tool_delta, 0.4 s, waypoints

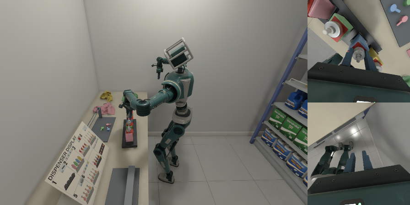R 81 602 1628, -1 100 0, 21 0 98, 22. L -182 722 1013, 0 100 0, -65 0 76, 33. Base. Camera 883, 2 50 87, 100 -4 0

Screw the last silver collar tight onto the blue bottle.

R500500500 L500499501500500599496 B500500500
